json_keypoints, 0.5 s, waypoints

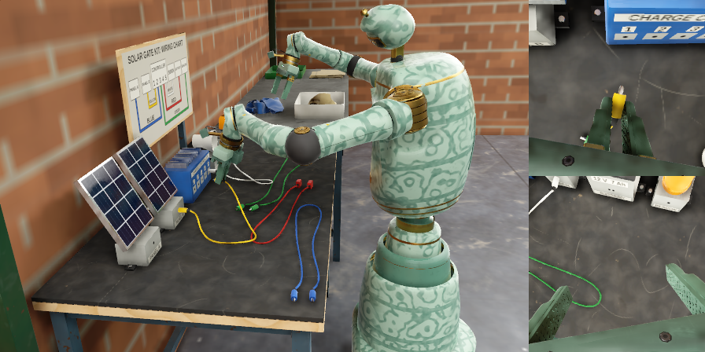R 511 -358 1080, 35 18 -92, 47 -88 0, 110. L 623 197 927, 33 -9 -94, -25 -97 1, 13. Base. Camera 240 1526 1465, 17 -92 -36, -99 -17 -4
{"right": {"points": [469.7, -380.3, 1190.1, 481.1, -300.8, 1079.8, 541.7, -415.8, 1079.7]}, "left": {"points": [583.7, 207.9, 1040.1, 618.8, 181.0, 927.3, 627.0, 212.5, 927.1]}, "base": [0.0, 0.0, 0.000]}

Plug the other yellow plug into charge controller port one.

{"right": {"points": [469.7, -380.5, 1190.1, 481.1, -300.8, 1079.8, 541.8, -415.8, 1079.7]}, "left": {"points": [626.4, 168.4, 1002.7, 668.1, 157.8, 890.3, 668.1, 177.8, 890.2]}, "base": [-0.1, 0.1, 0.000]}
